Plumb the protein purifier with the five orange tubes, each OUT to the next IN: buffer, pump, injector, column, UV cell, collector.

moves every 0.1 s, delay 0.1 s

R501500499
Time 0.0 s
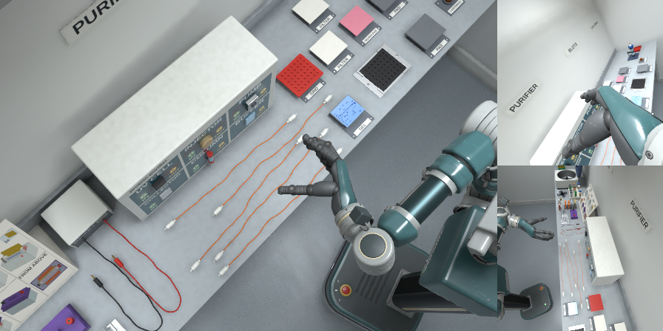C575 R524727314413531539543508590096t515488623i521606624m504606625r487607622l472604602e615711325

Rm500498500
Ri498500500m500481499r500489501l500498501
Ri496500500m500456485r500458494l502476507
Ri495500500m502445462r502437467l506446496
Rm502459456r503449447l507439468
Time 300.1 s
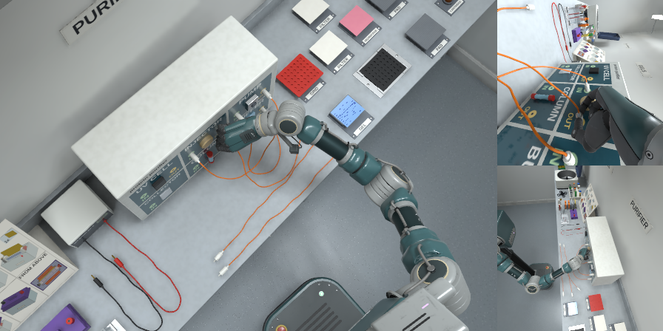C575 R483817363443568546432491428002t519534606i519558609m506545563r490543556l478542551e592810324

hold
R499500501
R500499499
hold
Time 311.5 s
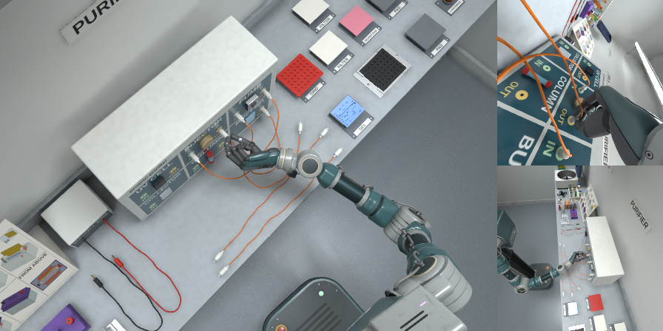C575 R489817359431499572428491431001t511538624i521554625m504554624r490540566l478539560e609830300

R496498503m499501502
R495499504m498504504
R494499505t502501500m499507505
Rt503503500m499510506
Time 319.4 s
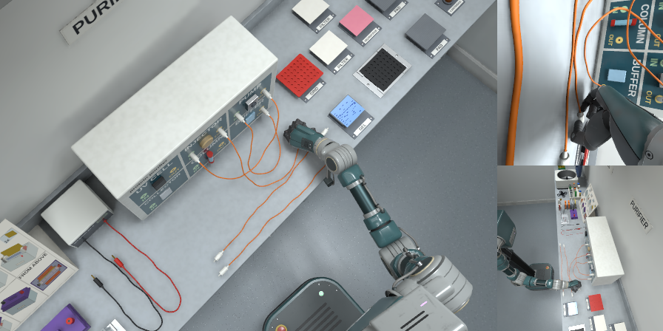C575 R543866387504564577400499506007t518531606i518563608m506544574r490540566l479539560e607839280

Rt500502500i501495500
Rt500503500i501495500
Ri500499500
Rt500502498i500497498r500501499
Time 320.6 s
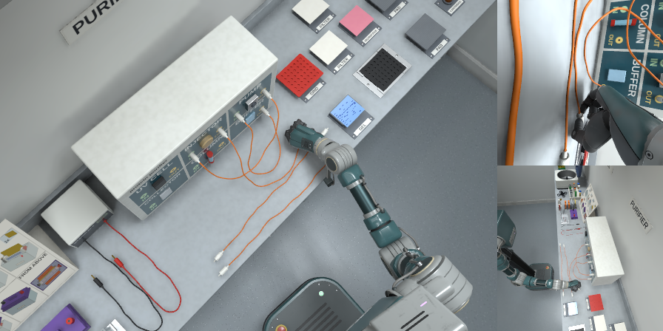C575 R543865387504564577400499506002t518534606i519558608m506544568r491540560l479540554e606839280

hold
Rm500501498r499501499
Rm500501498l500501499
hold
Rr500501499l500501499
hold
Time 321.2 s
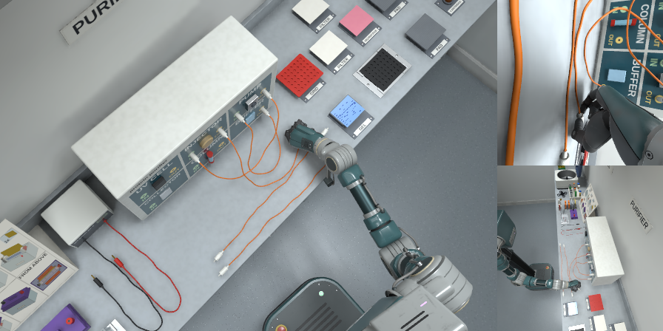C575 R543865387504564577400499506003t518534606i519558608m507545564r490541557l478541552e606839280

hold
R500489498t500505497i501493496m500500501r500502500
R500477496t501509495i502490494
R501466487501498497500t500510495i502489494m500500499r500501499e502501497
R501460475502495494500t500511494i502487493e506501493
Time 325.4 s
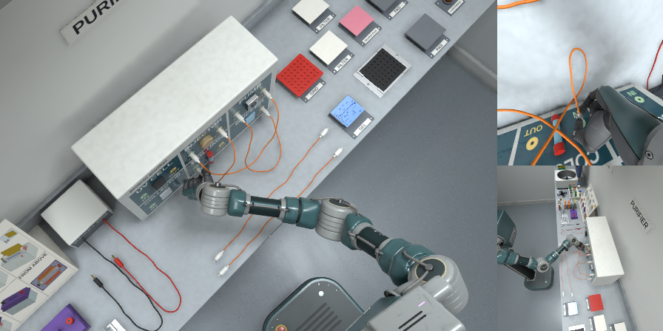C575 R465850345486544589458578454003t518534607i518558609m507546562r490544555l477542551e559817303

Rt500513493i503486491l501500500
Rt501516491i504484489
Rt501518489i504482486
Rt502521487i505480484
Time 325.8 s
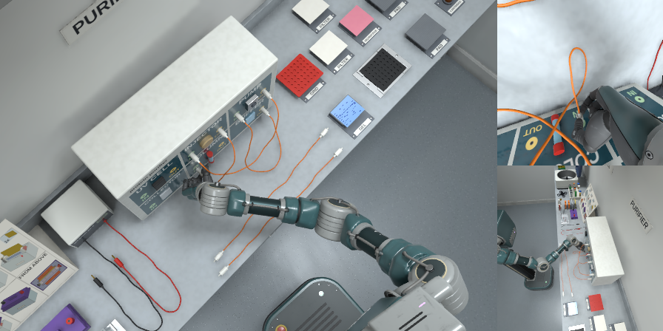C575 R465850345486544589458578454003t518534607i518558608m507546562r490544556l478542551e559817303

Rt502523485i506478482
Rt502525483i506476480
hold
hold
R496498504
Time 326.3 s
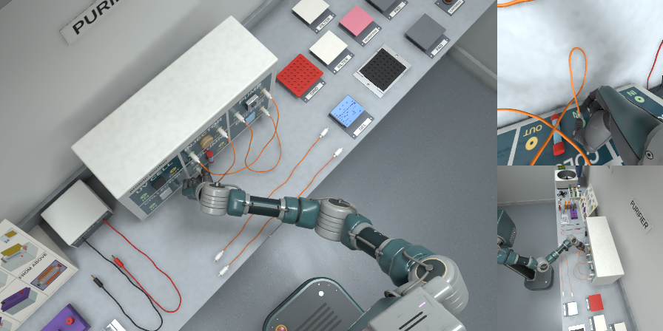C575 R465850345486544589458578454003t518534607i518558608m507546562r490544556l478542551e559817303

R493498507
R494498507
hold
hold
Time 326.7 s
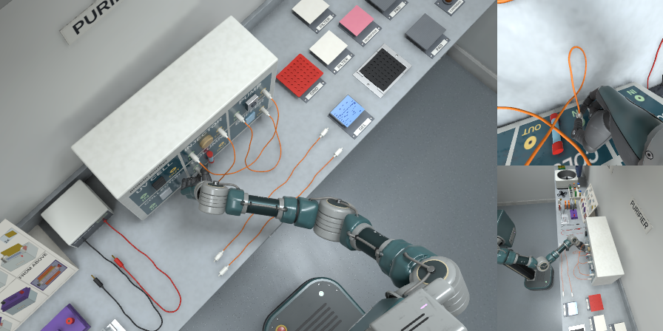C575 R464849346486545588458578454003t519534607i518558608m507546562r490544556l478542551e557816303

R498498503
R500499501
R500499500
hold
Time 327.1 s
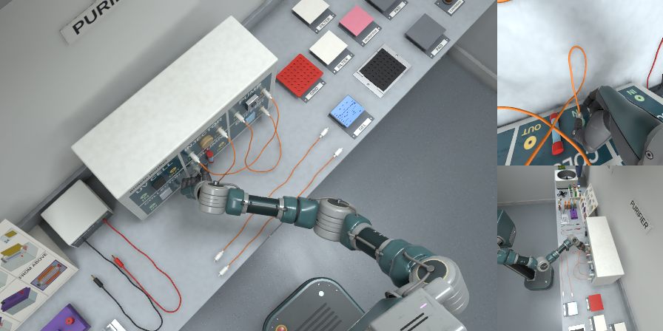C575 R464850346486544588458578454003t519534607i518558608m507546562r490544556l478542551e558816303

hold
R500499501
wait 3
R500499500t500514493i503486492
R501499499t501500500i500499500
Rt500499500i500501500
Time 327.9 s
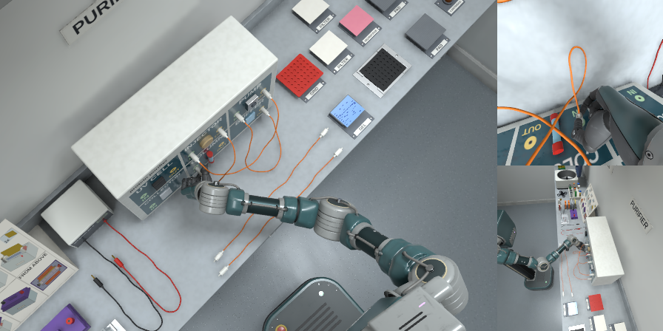C575 R464850346485544588458578454003t519534607i518557608m507546562r490544556l478542551e558816303

R501499499t500498500i500502500
R502500498t500497500i500502500
R505500496501499500500t500497500i500503499
R508500493504494504500t499496499i499506499m500499504r500498504l500498503
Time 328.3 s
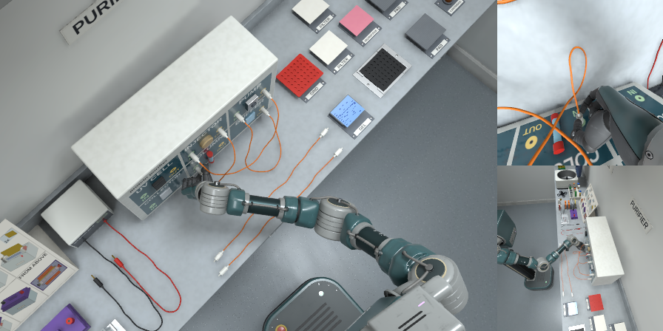C575 R465850345485544589458579454008t519530607i518560608m507546562r490544556l478542551e559817303

R510500491507488508500t499499500i499505500m500499506r500499504l500499503
R512501491510483512500t499500500r500499504l501498505
R512501492512480514500m500500506r500497504l501499502
R512501491513478515500m500500505r500498504l501498504
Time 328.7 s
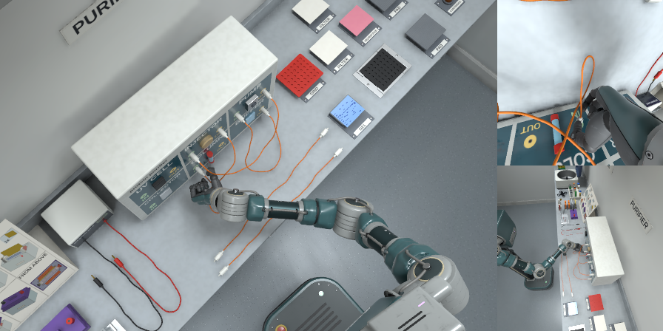C575 R469849342459527587456578455011t518529607i517565608m507545569r490541561l478540555e577824306

R511500491513478515500i500499500m500499505r500499504
R509501492512481513500r500501503
R506501494510485511500r500500502l500500502
R503500496505491507500r500500502
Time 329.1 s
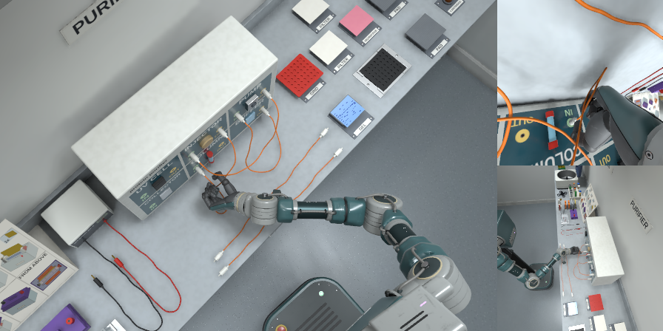C575 R472848339434502575453577456010t518529607i517564608m507543574r490541565l479539558e595825308

hold
R499499499501499500500
hold
R500499499500500500500t499500501i501499500m499498500
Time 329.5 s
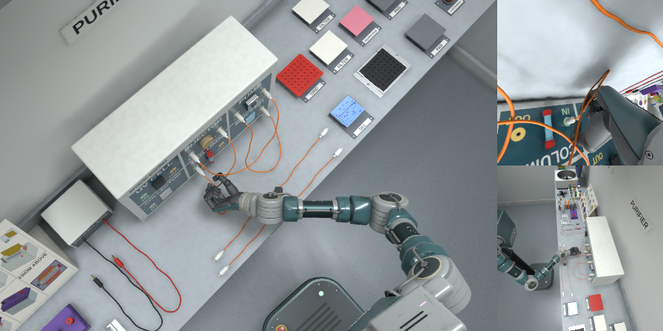C575 R472848339431499572453577456010t518529607i518564608m507543574r490540566l478539559e596825309

R501499499t498504504i502497501m499499502
Rm499501504
R500500499t498504504i501497501m500501504
Rt498502504i501497501m500501504
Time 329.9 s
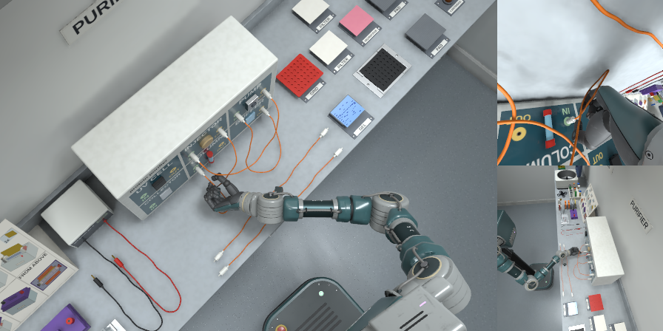C575 R472848339431499572453576456005t516532610i519562609m506543576r490540566l478539559e596825309

Ri501497501m500501504
Rt498500503i501497501m500502504
Rt498499503i501497501m500502504
Rt498498503i500497501m500502504
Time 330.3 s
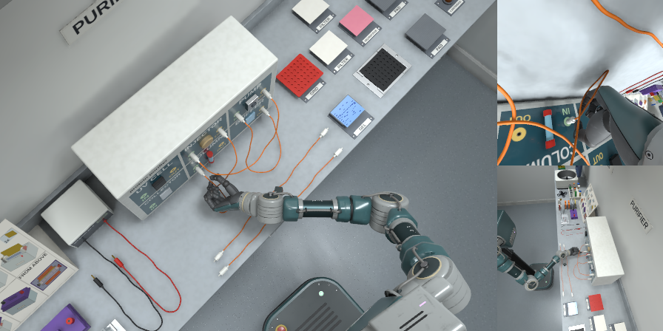C575 R472848339431499572453576456003t513533615i521558611m506545582r490540566l478539559e596825309

Ri500497501m500502504
Rt499498502m500502504
Rt499498502i500499501m500501503
Ri500500501m500500503
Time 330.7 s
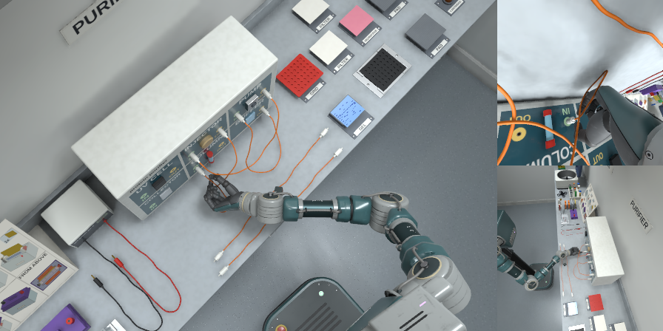C575 R472848339431499573453576456006t512530619i521555612m506547588r490540566l478539559e596825309

Rt499499502i500501502
Rt499499502m500500502
Ri500501502m500500502
R499500500t499499501i500501502m500500502
Rt499498501m500500502
Rt499497502i500502502m500500502
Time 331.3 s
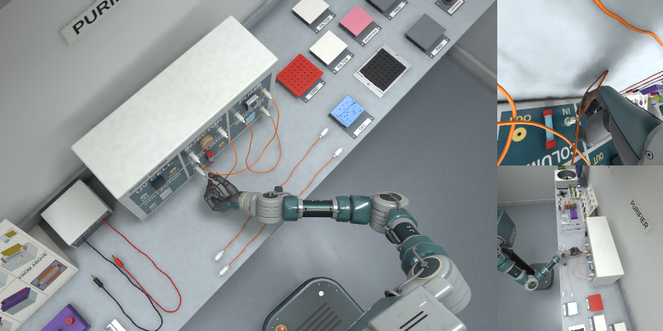C575 R472848339431499573453576456008t510528621i521557615m506547591r490540566l478539559e596825309

R500499499t499496502m500500502
R500499500t499496502i500502502m500500502
Rm500500502
R500500500i500502502m500500502
Rm500500502
Ri500502501m500500502
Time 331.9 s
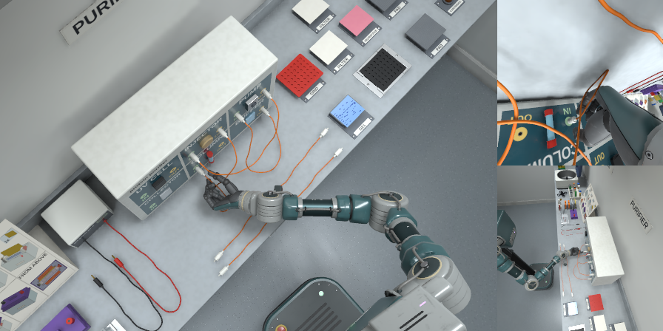C575 R472848340431500572453576456015t509523624i521561619m506547595r490540566l478539559e596824310

R499500499i500502501m500500502
R499500500i500502501m500500502
Ri500501501m500500502
R500499500i500501501m500500502
Ri500501501m500500502
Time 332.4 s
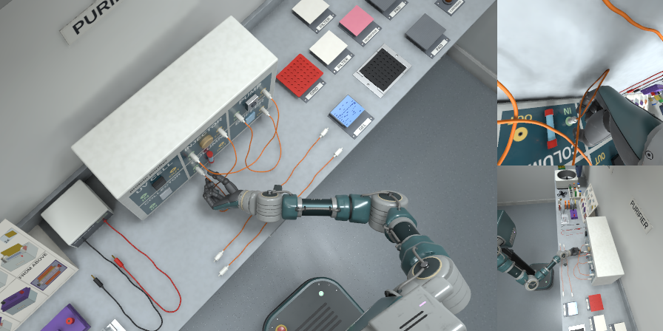C575 R472849340431500572453576456016t509523624i521563620m506547598r490540566l478539559e596824310

R500500500i500501501m500500502
Ri500501501m500500502
Ri500501501m500500502
Ri500501501m500501502
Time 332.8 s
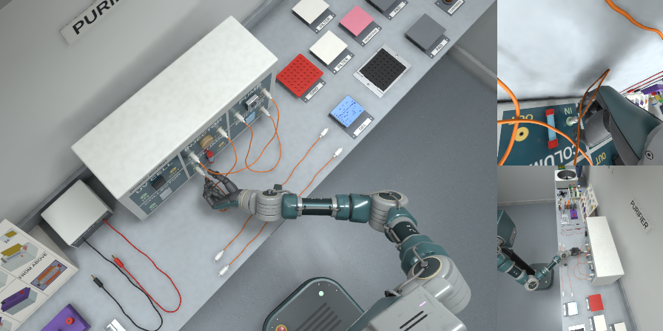C575 R472849340431499572453576456017t509523624i521564622m505547601r490540566l478539559e596824310

Ri500502501m500501502
Ri500502501m500501502
Ri500502501m500500502
Rm500500502
Ri499502501m500500502
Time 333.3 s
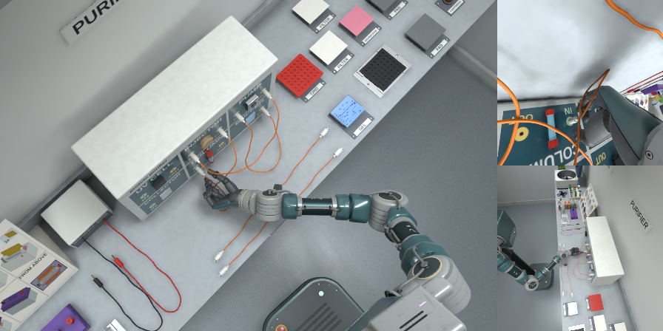C575 R472849340431499572453576456019t509523624i521566623m505548603r490540566l478539559e596824310

Ri500502501m500500502
Rm500500502
Ri500502501m500501502
Rm500501502
Ri500502501m500501502
Rt500503500i500499501m500498501
Rt500505501i501497500m500496500
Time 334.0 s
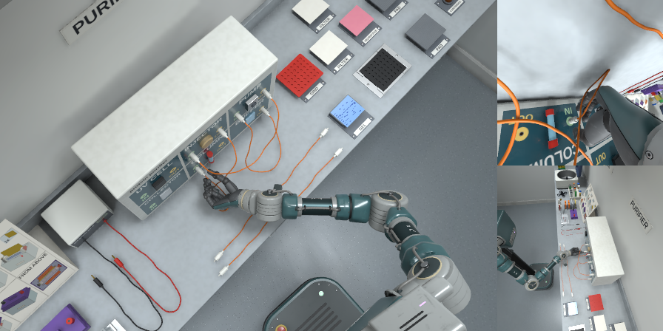C575 R472849340431499572453576456021t509524624i521570625m505548609r490540566l478539559e596824310

Ri501497500m500496500
Rt500506501i501497501
Rt501508500i500497500m500499501
Rt502510499i500497500m500499501
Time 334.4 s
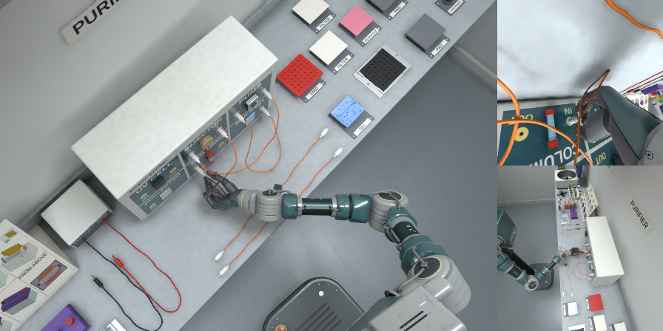C575 R472849340431499572453576456009t509531625i523566626m505545609r490540566l478539559e596824310

Ri499497500m500500502
Ri499497500m500500502
Ri499497500m500500502
Ri499497500m500500502
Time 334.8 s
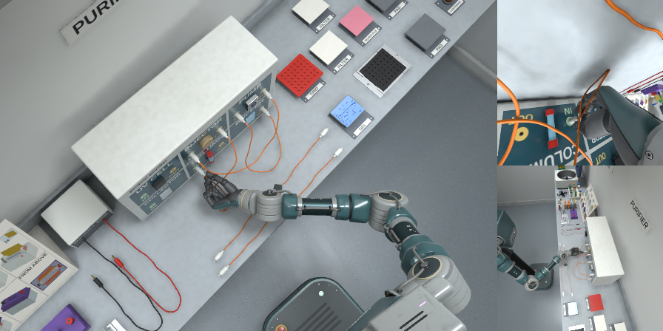C575 R472849340431499572453576456004t511535625i522563626m505545611r490540566l478539559e596824310

Ri500497500m500501502
Ri500497500m500501502
Ri500497500m500501502
Ri500497500
R499499499i500497500m500501502
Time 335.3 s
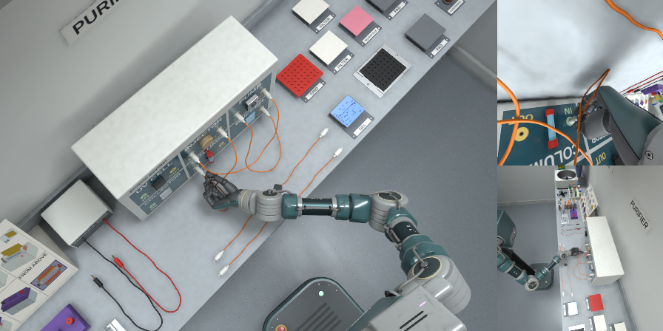C575 R472849340431499572453576456002t511536624i521558626m505546613r490540566l478539559e596824310

Ri499496499
Rm500501502
R500500499
R499500500m500501502
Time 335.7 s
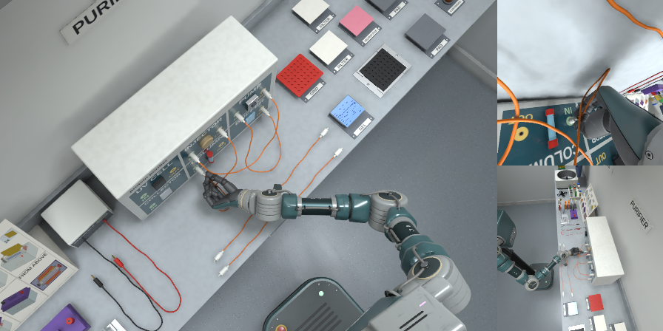C575 R471849341431499572453576456000t511536624i521554625m505547615r490540566l478539559e595824310

hold
Rm500501502
R500499499
Rm499501502
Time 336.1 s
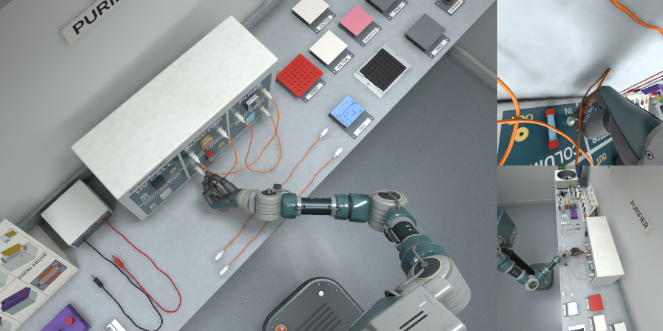C575 R471849341431500572453576456000t511537624i521554625m505548617r490540566l478539559e595824310

R499499500
Rm499501502
Rm500501502
hold
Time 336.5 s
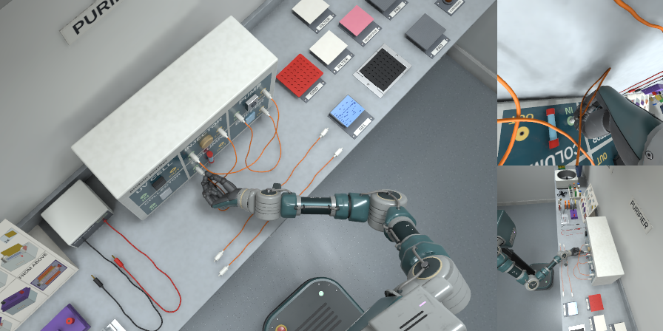C575 R471849341431500572453576456000t511538624i521554625m504551621r490540566l478539559e595824310

Rm500501502
Rm500502502
hold
Rm500502502
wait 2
R498499500m500502503
R496499502i501500501
R496500502m499503503
R495500503i502502501m499505503
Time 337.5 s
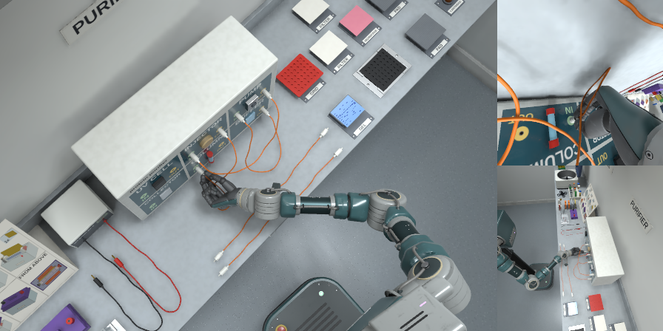C575 R470849341431500572453576456000t511538624i521553625m504552625r490540566l478539559e594824311

R494499504i501504501m499507503
R494500505i500501500m499511505
Rt501501500m499515507
Rt502502500m499518507
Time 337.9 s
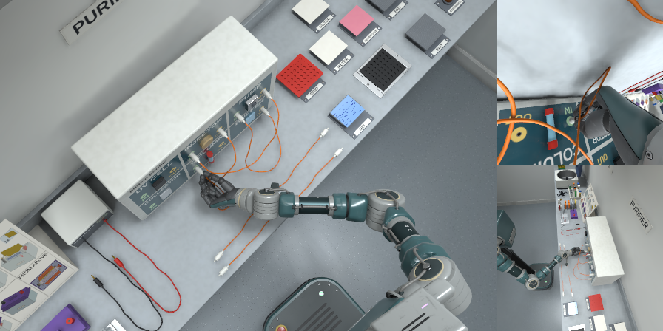C575 R469849341431500572453576456000t511538624i522556626m504550623r490540566l478539559e593823311

R496499506t504502500m500519507
Rt501500500m500519507
Rt498499500i499499499m500514506
Ri498497499m500509505
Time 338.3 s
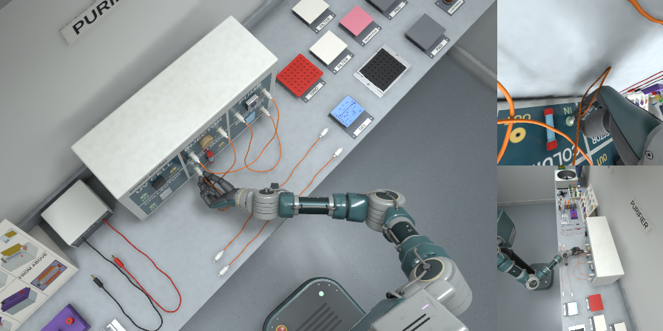C575 R469849341430500572453576455003t513539624i522556626m504558625r490540566l478539559e593823311

R496499507i498495498m500500503
Rt501500500m500490498
Rt502502500m500490497
Rt503503500i501500501m500487494
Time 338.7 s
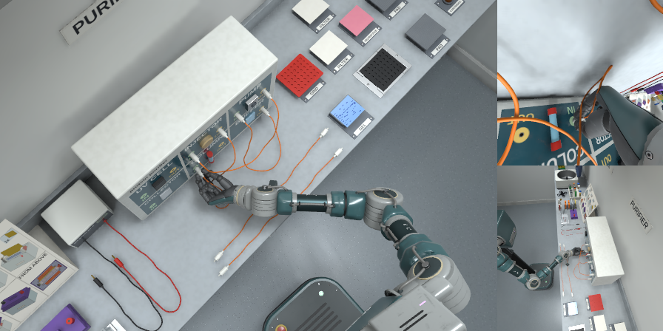C575 R468849343431500572453576456005t511536624i520552624m504561629r490540566l478539559e592823311

Rt505506499i503503502m501484492
Rt505508498i504505502m501482490
Rt504511497i503506502m501482490
R501499498
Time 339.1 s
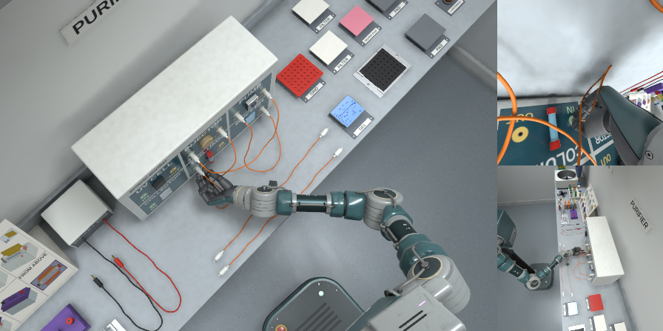C575 R468849343431499573453576456005t517535625i523555626m503555626r490540566l478539559e592823311

hold
R500500498
hold
hold
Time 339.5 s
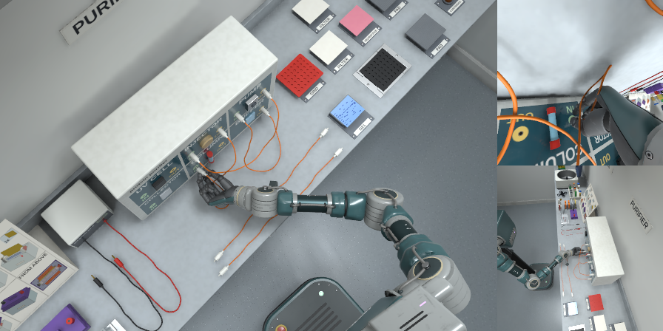C575 R468849343431499572453576456000t522539624i524558627m501551624r490540566l478539559e592823311

hold
R505498491e505505495
R509497483499501499500
R506496477493502494500
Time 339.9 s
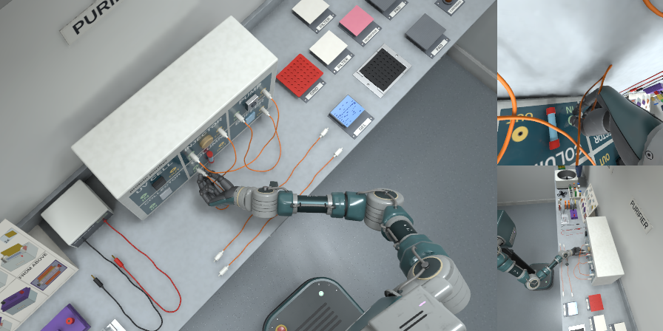C575 R470848341431500573453576456000t523540624i524558627m502551624r490540566l478539559e594825309

R500495475487503490500
R494495475484503487500
R492496476483503486500
R491497478483504486500
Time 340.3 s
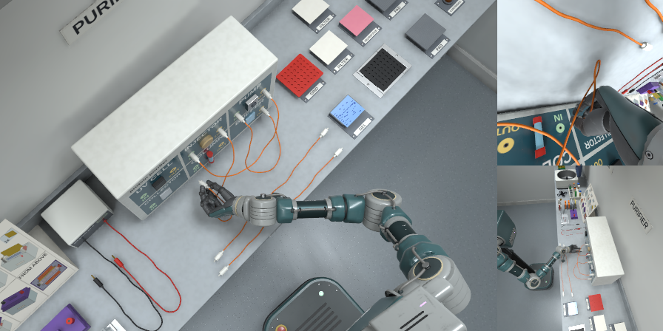C575 R470848331436524573463573443000t523541624i524558627m502551623r490540566l478539559e587822312

R491498478483504486500
R490499478483504486500
R489501479483504486500
R488503479483504486500
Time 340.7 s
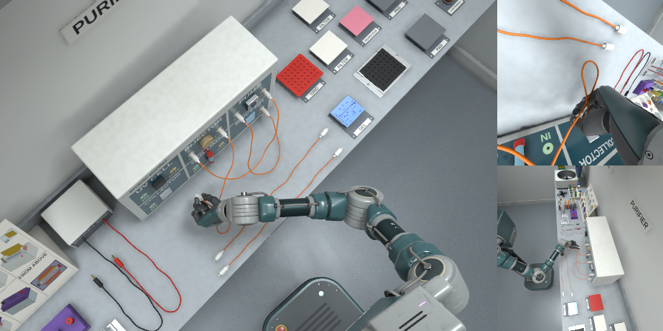C575 R466849321448554566474563427000t523541624i524558627m502551623r490540566l478539559e573818311

R487504480483504486500
R488507480484503487500
R489510483486503489500
R493515489491502493500
